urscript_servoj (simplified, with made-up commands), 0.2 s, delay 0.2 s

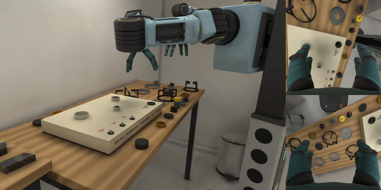R joints 102 19 -85 99 102 -97 -9, 412 -7 284, 0 0 -100, 0 100 0, 112, tips 19 -66 131, 19 66 131, -19 66 131, -19 -66 131. L joints 65 70 -55 119 97 -97 83, 401 249 225, -4 -19 -98, -82 -56 14, 112, tips 19 66 131, 19 -66 131, -19 -66 131, -19 66 131. Torso joints 716. Base. Camera -307 860 361, 72 -63 -28, -65 -76 3
right: servoj([1.7797, 0.3367, -1.4865, 1.7206, 1.7884, -1.6919, -0.1653])
right: rq_move(0)
right: set_thumb([0.019, -0.066, 0.131])
right: set_index([0.019, 0.066, 0.131])
right: set_middle([-0.019, 0.066, 0.131])
right: set_ring([-0.019, -0.066, 0.131])
left: servoj([1.1366, 1.2175, -0.9617, 2.0817, 1.6958, -1.6965, 1.4504])
left: rq_move(0)
left: set_thumb([0.019, 0.066, 0.131])
left: set_index([0.019, -0.066, 0.131])
left: set_middle([-0.019, -0.066, 0.131])
left: set_ring([-0.019, 0.066, 0.131])
set_torso([0.716])
set_base([0.000, 0.000, 0.0000])

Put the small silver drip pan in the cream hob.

right: servoj([1.7783, 0.3370, -1.4878, 1.7224, 1.7874, -1.6897, -0.1644])
left: servoj([1.4991, 1.1378, -1.4185, 2.0627, 1.6427, -1.6106, 1.2388])
set_torso([0.717])
